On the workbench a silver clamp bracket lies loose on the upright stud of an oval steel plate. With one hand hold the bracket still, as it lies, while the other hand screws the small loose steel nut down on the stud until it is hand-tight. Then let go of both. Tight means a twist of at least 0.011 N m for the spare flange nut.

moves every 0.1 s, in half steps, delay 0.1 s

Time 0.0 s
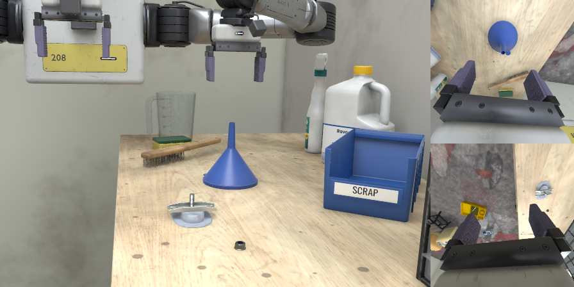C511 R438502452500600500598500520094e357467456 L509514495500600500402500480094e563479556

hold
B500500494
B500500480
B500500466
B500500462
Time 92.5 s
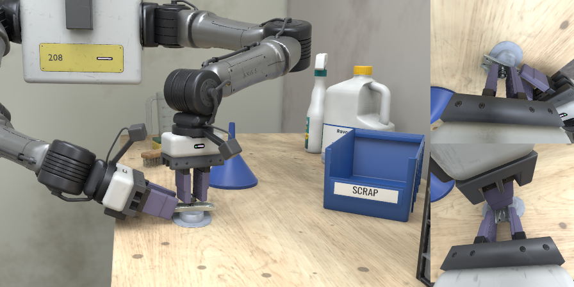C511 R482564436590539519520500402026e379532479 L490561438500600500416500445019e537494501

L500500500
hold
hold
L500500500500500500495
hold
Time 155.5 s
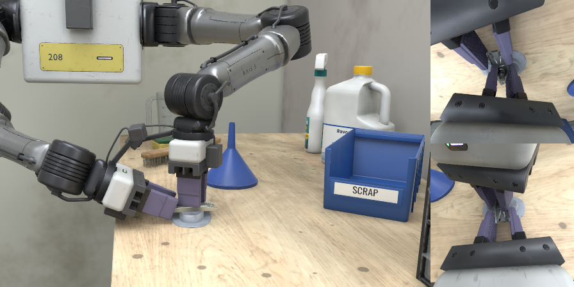C511 R482563436590539519520500402026e379532479 L490563438500600500516500599019e536488499

L498500499500382500500
L498498499500384500500e500498500
L500500500502384501500
L500500500500384500500e500500500
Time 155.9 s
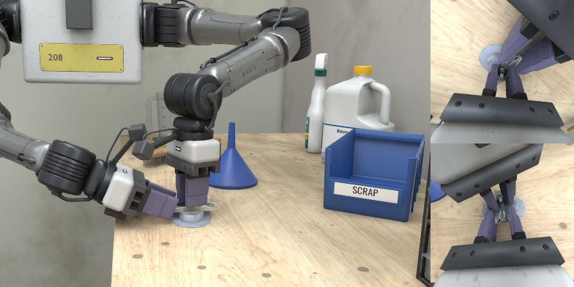C511 R482564436590539519520500402026e379532479 L490563438500600500437500578019e536489499

L500502500500384500500
L500500500500384500500
L500500500500382500500e500500500
L500500500500384500500
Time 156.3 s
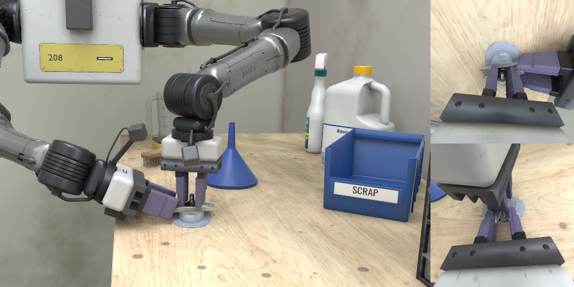C511 R482564436590539519520500402026e379532479 L490563438500600500400500505019e536489500

L500498500500384500500
L502500501500408500500e503500503
L500500500500454500500
hold
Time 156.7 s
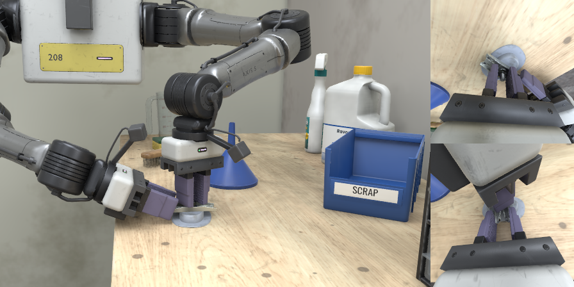C511 R482564436590539519520500402026e379532479 L490563438500600500425500433019e536489500

hold
L500500500500500500500
hold
hold
L500500500500500500495
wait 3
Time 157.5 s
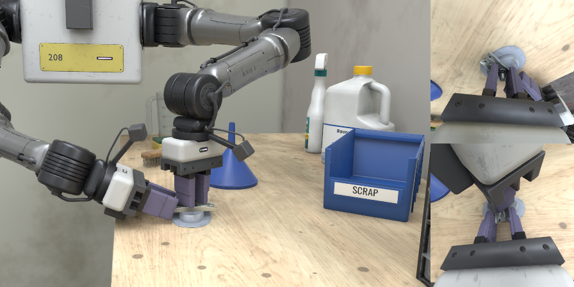C511 R482564436590539519520500402026e379532479 L490563438500600500429500429019e536489500

L500500500500500500495
L500500500500500500496
hold
L500500500500500500496
L501504503500510500500
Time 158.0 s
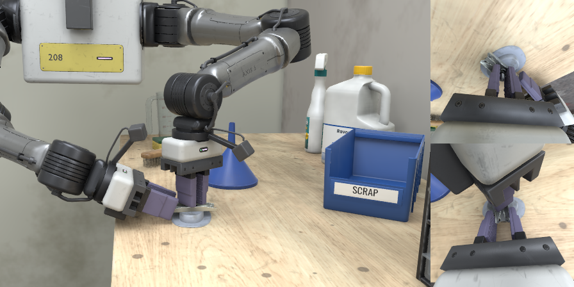C511 R482564436590539519520500402026e379532479 L490563438500600500429500429013e536489500

L500510504500526500500
L500512504500554500500
L500512504500590500500
L500512504500616500500e500500500
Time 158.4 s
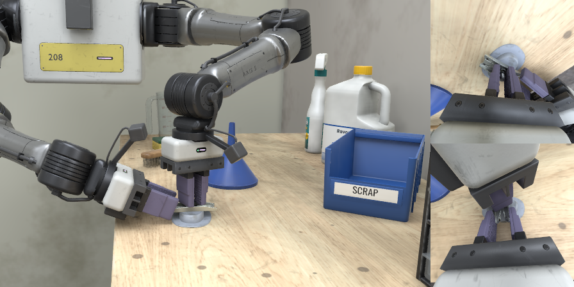C511 R482563436590539519520500402026e379532479 L490563438500600500413500451013e536489500

L500512504501626498500e497496497
L500512504501626498500e497498497
L500512504502626501500e497500497
L500512504502626501500e498504499
